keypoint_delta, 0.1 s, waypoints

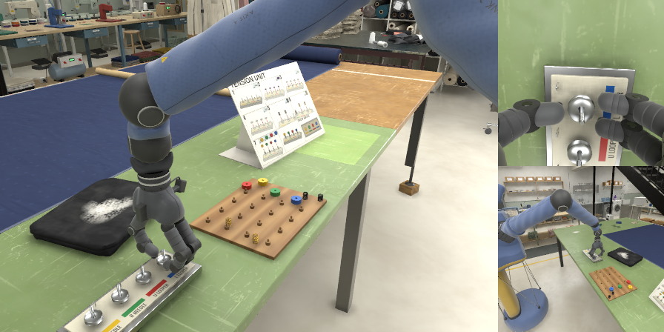R -176 536 672, 1 100 0, 85 -1 -53, 33, tips 0 -29 158, 15 26 159, -15 27 160. Base. Camera 1422, 0 43 90, 100 0 0

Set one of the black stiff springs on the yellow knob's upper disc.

R500499500495500503503501499t500500500i500501501m500501500 B500499500
